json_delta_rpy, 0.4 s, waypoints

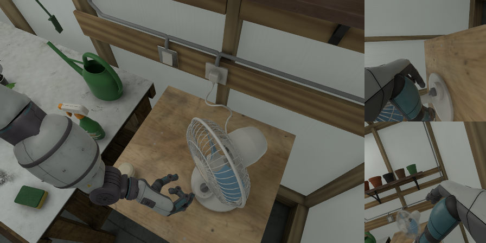R 513 -16 506, -11 86 -49, 90 30 33, 119, tips 21 -14 152, 30 130 154, 6 130 155. L 517 431 96, 75 35 -55, -40 91 4, 38, tips 22 -18 153, 21 -99 154, 9 -54 93. Camera 497 219 895, 10 49 -86, 95 -29 -5

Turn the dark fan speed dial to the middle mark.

{"right": {"position": {"x": 0.0, "y": 0.2, "z": 0.1}, "rotation": {"roll": 0.1, "pitch": 0.0, "yaw": 0.0}}, "left": {"position": {"x": 36.2, "y": -28.6, "z": -10.5}, "rotation": {"roll": -2.9, "pitch": 1.9, "yaw": 5.2}, "grip": 0.33, "thumb": {"thumb_x": 0.0, "thumb_y": 1.1, "thumb_z": 0.0}, "index": {"index_x": 0.5, "index_y": 0.3, "index_z": 0.2}, "middle": {"middle_x": 0.0, "middle_y": -1.0, "middle_z": 0.4}}}
